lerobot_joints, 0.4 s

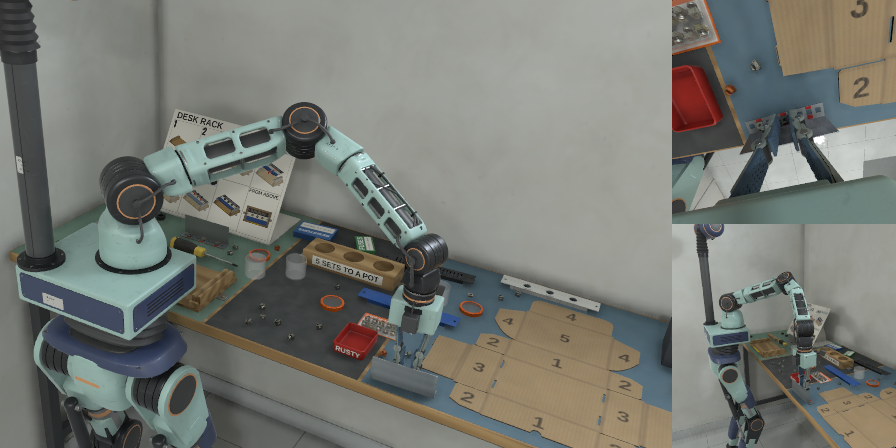R joints 41 69 -54 82 61 60 69, 197 -555 32, -1 0 -100, 4 -100 0, 17. Torso joints 426. Base. Camera -980 -825 962, 83 32 -45, 40 -91 9
{"j1.pos": 41.2, "j2.pos": 69.3, "j3.pos": -54.3, "j4.pos": 82.0, "j5.pos": 60.5, "j6.pos": 60.2, "j7.pos": 69.1, "grip.pos": 13, "t1.pos": 425.7, "forward.pos": 0.0, "left.pos": 0.0, "turn_left.pos": 0.0}

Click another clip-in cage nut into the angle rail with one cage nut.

{"j1.pos": 41.2, "j2.pos": 69.3, "j3.pos": -54.3, "j4.pos": 82.0, "j5.pos": 60.5, "j6.pos": 60.2, "j7.pos": 69.1, "grip.pos": 0, "t1.pos": 425.7, "forward.pos": 0.0, "left.pos": 0.0, "turn_left.pos": 0.0}
